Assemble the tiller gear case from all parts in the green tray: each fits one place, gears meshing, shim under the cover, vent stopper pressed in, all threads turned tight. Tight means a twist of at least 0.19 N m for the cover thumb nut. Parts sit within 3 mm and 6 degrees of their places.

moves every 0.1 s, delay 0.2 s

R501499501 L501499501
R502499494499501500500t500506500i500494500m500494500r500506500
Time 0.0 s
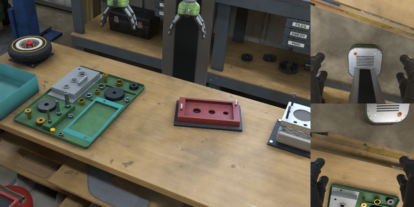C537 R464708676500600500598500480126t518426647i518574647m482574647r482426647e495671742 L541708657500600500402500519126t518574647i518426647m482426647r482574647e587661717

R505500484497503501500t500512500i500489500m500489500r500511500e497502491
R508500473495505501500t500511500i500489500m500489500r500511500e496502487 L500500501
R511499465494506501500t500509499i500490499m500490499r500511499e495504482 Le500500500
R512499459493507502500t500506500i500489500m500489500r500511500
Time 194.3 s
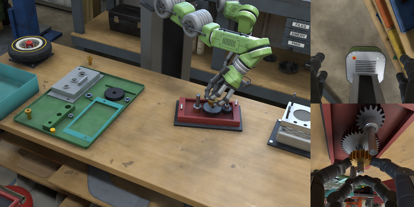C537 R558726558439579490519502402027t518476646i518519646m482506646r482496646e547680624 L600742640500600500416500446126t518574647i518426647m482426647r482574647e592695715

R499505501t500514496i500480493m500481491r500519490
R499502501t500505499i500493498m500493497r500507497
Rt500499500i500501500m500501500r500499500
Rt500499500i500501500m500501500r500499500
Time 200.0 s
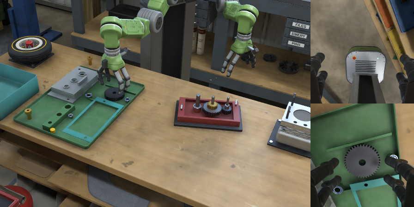C537 R463736591500600501577501437081t518451647i518548647m482548646r482451647e499694656 L600742640500600500416500446126t518574647i518426647m482426647r482574647e592695715

R500513502500496500500
R500509501
R500507501
hold
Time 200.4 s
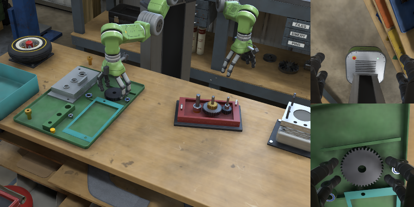C537 R464742591500600500583500445082t518451647i518549647m482549646r482451647e500697657 L600742640500600500416500446126t518574647i518426647m482426647r482574647e592695715

R500501501
R500500501
hold
Rt500506500i500495500m500495500r500505500
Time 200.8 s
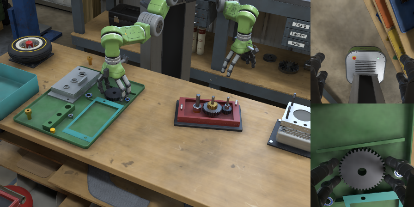C537 R464744591500600500583500445082t518451647i518549647m482549646r482451647e500698657 L600742640500600500416500446126t518574647i518426647m482426647r482574647e592695715

hold
Rm500495500r500505500
Ri500495500m500495500r500505500
Rt500502500i500495500m500495500r500505500
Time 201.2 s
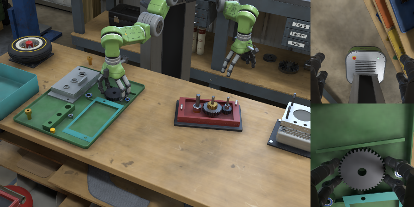C537 R464745591500600500583500445074t518455647i518545647m482546646r482454646e500698657 L600742640500600500416500446126t518574647i518426647m482426647r482574647e592695715

Rt500504500i500495500m500495500r500505500
Rt500504500i500500499m500495500r500505500
Rt500505499i500492499m500492499r500508499
Rt500519496i500471494m500472494r500528494
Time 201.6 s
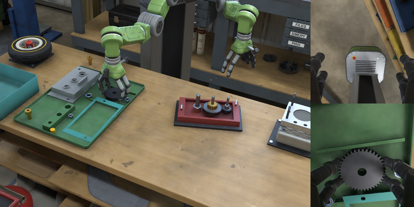C537 R464745591500600500583500445068t518458647i518542647m482541646r482459647e500698657 L600742640500600500416500446126t518574647i518426647m482426647r482574647e592695715

Rt500532491i500454485m500455485r500544485
Rt500535490i500450481m500450481r500549481
hold
Rt500535490
Rm500452481
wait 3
R500498502
hold
hold
R500495501
R500493501
R500490501
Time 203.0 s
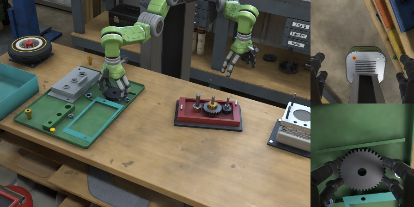C537 R464745591500600500583500445062t519461646i518539646m482538646r482461646e500699657 L600742640500600500416500446126t518574647i518426647m482426647r482574647e592695715

R501488502
R501485501
R500481501
R501479500
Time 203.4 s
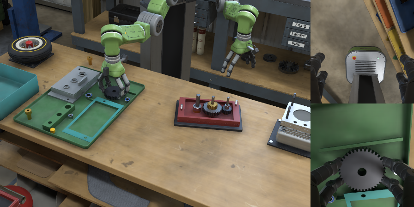C537 R464742591500600500583500445062t519461646i518539646m482538646r482461646e500697657 L600742640500600500416500446126t518574647i518426647m482426647r482574647e592695715

R502477499
R504473495500501500500
R506468490500502500500
R512465482500503500500
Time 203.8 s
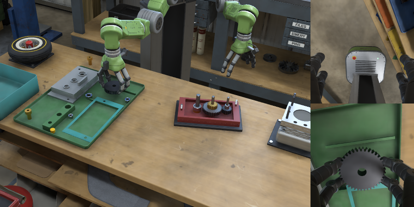C537 R464736591500600500583500445062t519461646i518539646m482538646r482461646e499693656 L600742640500600500416500446126t518574647i518426647m482426647r482574647e592695715

R518464474500504500500
R525466467499505500500
R530471465499505500500
R536477465500506499500
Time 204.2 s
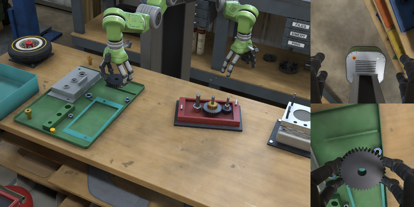C537 R467724585500600500581500442062t519461646i518539646m482538646r482461646e498685649 L600742640500600500416500446126t518574647i518426647m482426647r482574647e592695715

R540482466500506499500
R544488471499506500500
R549493477499507500500
R553496486499507499500
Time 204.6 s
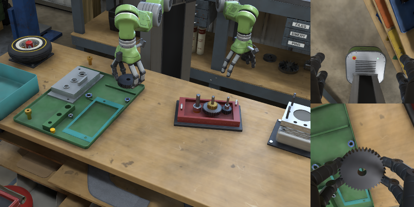C537 R482713567500600501576501435062t519461646i518539646m482538646r482461646e499677637 L600742640500600500416500446126t518574647i518426647m482426647r482574647e592695715

R555497494499507499500
R555497503499508500500
R555497508499508500500i501451481m501452481r501548481
R555498511499508499500i501451481m501452481r501548481
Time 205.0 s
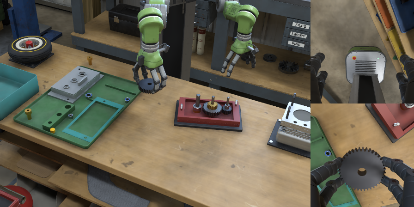C537 R503712559500600501569501427062t519461646i518539646m482538646r482461646e506676631 L600742640500600500416500446126t518574647i518426647m482426647r482574647e592695715

R555498510499508499500i501451481m501452481r501548481
R555498509500509499500i501451481m501452481r501548481
R553498506500509499500i501451481m501452481r501548481e520497497
R545504503500508499500i502451481m502452481r502548481e517500496
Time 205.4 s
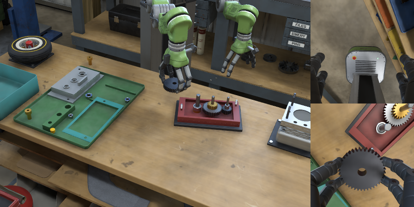C537 R526712562499600500560500420062t519461646i518539646m482538646r482461646e514677633 L600742640500600500416500446126t518574647i518426647m482426647r482574647e592695715

R533510500499506499500i502451481m502452481r502548481e513503496
R518513500i502451481m502452481r502548481e507505498
R507511501500501500500i502451481m502452481r502548481
R500505502i502451481m502452481r502548481
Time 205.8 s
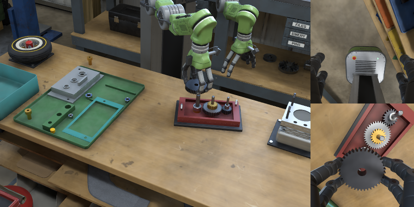C537 R545715562500600500550500413062t519461646i518539646m482538646r482461646e521677631 L600742640500600500416500446126t518574647i518426647m482426647r482574647e592695715

R499500501i502451481m502452481r502548481
R499498501499500499500i502451481m502452481r502548481
Ri502451481m502452481r502548481
Ri502451481m502452481r502548481
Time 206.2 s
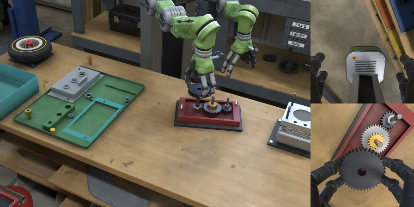C537 R547718562499600500549501413062t519461646i518539646m482538646r482461646e522679631 L600742640500600500416500446126t518574647i518426647m482426647r482574647e592695715

Ri502451481m502452481r502548481
R499500500501499500500i502451481m502452481r502548481
R499503499i502451481m502452481r502548481
R499504500i502451481m502452481r502548481e500499498
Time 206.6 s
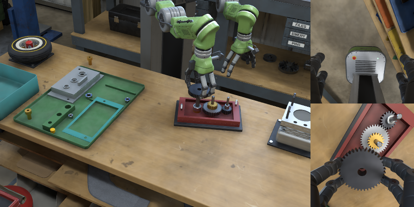C537 R546718562500600500549500413062t519461646i518539646m482538646r482461646e522679631 L600742640500600500416500446126t518574647i518426647m482426647r482574647e592695715

R499503501i502451481m502452481r502548481e500498500
R500502502i502451481m502452481r502548481e500499501
R500503502i502451481m502452481r502548481e500502499
Ri502451481m502452481r502548481e501503499
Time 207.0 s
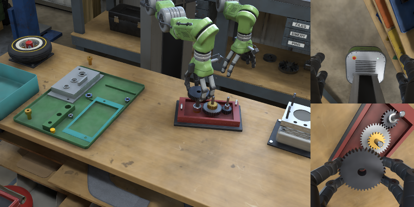C537 R546721561500600501550501413062t519461646i518539646m482538646r482461646e522679631 L600742640500600500416500446126t518574647i518426647m482426647r482574647e592695715

Rt499534490i502451481m502452481r502548481
Ri502451481m502452481r502548481
Ri502451481m502452481r502548481
Ri502451481m502452481r502548481
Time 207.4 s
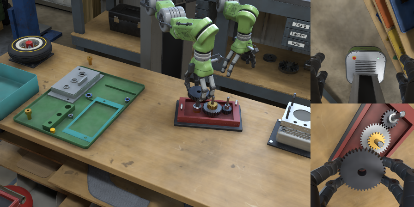C537 R546721561500600500550500413062t519461646i518539646m482538646r482461646e522680631 L600742640500600500416500446126t518574647i518426647m482426647r482574647e592695715

R500500502i502451481m502452481r502548481
R501498503i502451481m502452481r502548481
R500498503i503451481m503452481r503548481
R499498502i503451481m503452481r503548481
R498498501i503451481m503452481r503548481
Ri503451481m503452481r503548481
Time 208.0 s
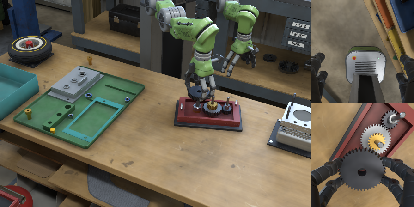C537 R546721561500600501550501413062t519461646i518539646m482538646r482461646e522679631 L600742640500600500416500446126t518574647i518426647m482426647r482574647e592695715

R499498500i503451481m503452481r503548481
Ri503451481m503452481r503548481
R500498500i503451481m503452481r503548481
R501499500i503451481m503452481r503548481
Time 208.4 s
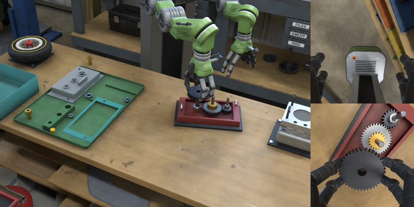C537 R546721561500600501550501413062t519461646i518539646m482538646r482461646e522679631 L600742640500600500416500446126t518574647i518426647m482426647r482574647e592695715

R501499501i503451481m503452481r503548481
R501499502i503451481m503452481r503548481
R501499503i503451481m503452481r503548481
Ri503451481m503452481r503548481
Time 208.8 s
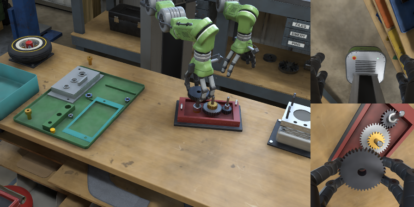C537 R546721561500600501550501413062t519461646i518539646m482538646r482461646e522679630 L600742640500600500416500446126t518574647i518426647m482426647r482574647e592695715

R500499502i503451481m503452481r503548481
R499499501i503451481m503452481r503548481
R499501501i503451481m503452481r503548481
R499503501i503451481m503452481r503548481
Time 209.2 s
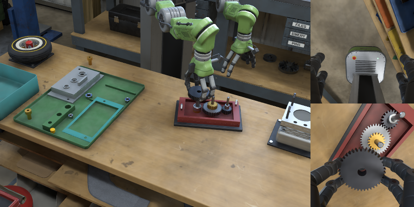C537 R546721561500600501550501413062t519461646i518539646m482538646r482461646e522679631 L600742640500600500416500446126t518574647i518426647m482426647r482574647e592695715

Ri503451481m503452481r503548481
Ri503451481m503452481r503548481
Ri503451481m503452481r503548481
Ri503451481m503452481r503548481
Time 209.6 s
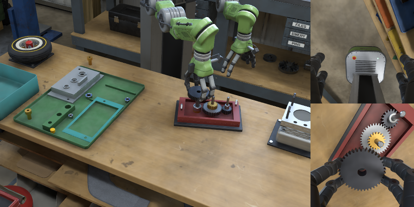C537 R546721561500600501550500413062t519461646i518539646m482538646r482461646e522680631 L600742640500600500416500446126t518574647i518426647m482426647r482574647e592695715

R500502501i503451481m503452481r503548481
R500497502i503451481m503452481r503548481
R500493502i503451481m503452481r503548481
R500490501i503451481m503452481r503548481
R500489501i503451481m503452481r503548481
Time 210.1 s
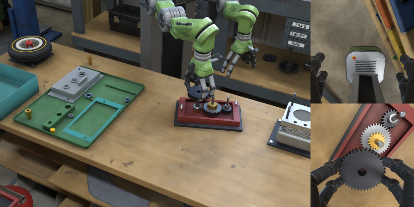C537 R546721561500600501550501413062t519461646i518539646m482538646r482461646e522679631 L600742640500600500416500446126t518574647i518426647m482426647r482574647e592695715

Ri503451481m503452481r503548481
Ri503451481m503452481r503548481
Ri503451481m503452481r503548481
Ri503451481m503452481r503548481
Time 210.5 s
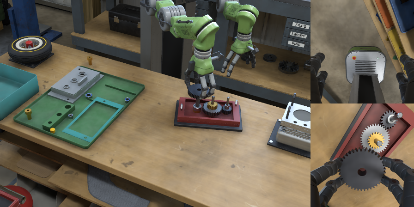C537 R546719561500600501550501413062t519461646i518539646m482538646r482461646e522678631 L600742640500600500416500446126t518574647i518426647m482426647r482574647e592695715

Ri503451481m503452481r503548481
R500500501500500501500i503451481m503452481r503548481
R499502501i504451481m503452481r504548481
R500503501i504451481m504452480r504548481
R500503501i504451481m504452480r504548481
R500503501i504451481m504452481r504548481
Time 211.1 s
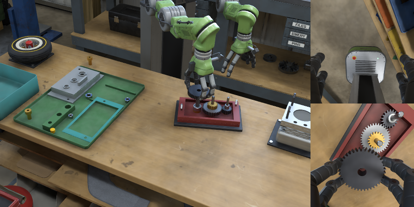C537 R546720561499600501550501413062t519461646i518539646m482538646r482461646e522678630 L600742640500600500416500446126t518574647i518426647m482426647r482574647e592695715

R500503502t499534490i504451481m504452481r504548481
Ri504451481m504452481r504548481
Ri504451481m504452480r504548481
R499503501i504451481m504452480r504548481
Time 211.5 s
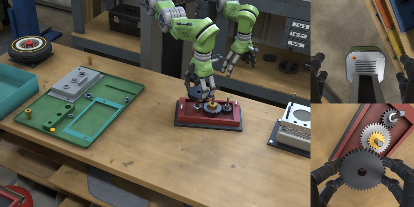C537 R546721561500600501550501413062t519461646i518539646m482538646r482461646e522680630 L600742640500600500416500446126t518574647i518426647m482426647r482574647e592695715

Ri504451481m504452480r504548481
Ri504451481m504452481r504548481
R500500502i504451481m504452481r504548481
R501498502i504451481m504452481r504548481
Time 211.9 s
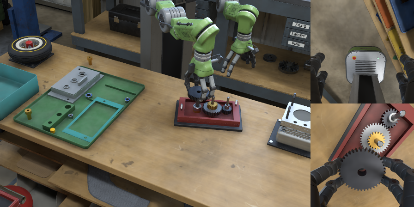C537 R546721561500600501550501413062t519461646i518539646m482538646r482461646e522680630 L600742640500600500416500446126t518574647i518426647m482426647r482574647e592695715

R500498502i504451481m504452480r504548481
R499498502i504451481m504452480r504548481
R498498502i504451481m504452480r504548481
Ri504451481m504452480r504548481
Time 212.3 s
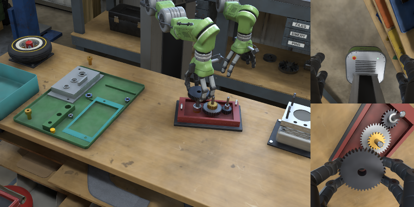C537 R546721561499600501550501413062t519461646i518539646m482538646r482461646e522679630 L600742640500600500416500446126t518574647i518426647m482426647r482574647e592695715

R499498501i504451481m504452480r504548481
R499499500i504451481m504452480r504548481
R500499499i504451481m504452480r504548481
R501499500i504451481m504452480r504548481
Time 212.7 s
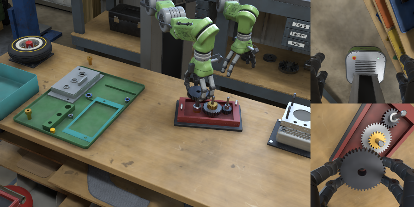C537 R546721561499600501550501413062t519461646i518539646m482538646r482461646e522679631 L600742640500600500416500446126t518574647i518426647m482426647r482574647e592695715

R501499501i504451481m504452480r504548481
R501499502i504451481m504452480r504548481
R501499502i504451481m504452480r504548481
R501499503i504451481m504452480r504548481
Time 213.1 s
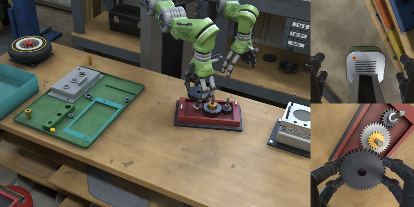C537 R546721561499600501550501413062t519461646i518539646m482538646r482461646e522679630 L600742640500600500416500446126t518574647i518426647m482426647r482574647e592695715

R500499502i504451481m504452480r504548481
R499499501i504451481m504452480r504548481
R499501501i504451481m504452480r504548481
R499503501i504451481m504452480r504548481
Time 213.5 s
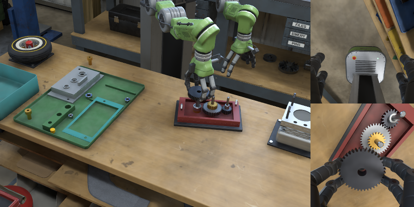C537 R546721561499600501550501413062t519461646i518539646m482538646r482461646e522679630 L600742640500600500416500446126t518574647i518426647m482426647r482574647e592695715

Ri504451481m504452480r504548481
Ri504451481m504452480r504548481
Ri504451481m504452480r504548481
Ri504451481m504452480r504548481
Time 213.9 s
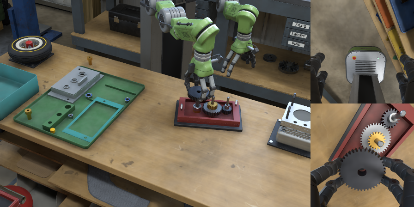C537 R546721561500600501550501413062t519461646i518539646m482538646r482461646e522680630 L600742640500600500416500446126t518574647i518426647m482426647r482574647e592695715

Ri504451481m504452480r504548481
R500497502i504451481m504452480r504548481
R500493502i504451481m504452480r504548481
R500491501i504451481m504452480r504548481
R500490501i504451481m504452480r504548481
Ri504451481m504452480r504548481
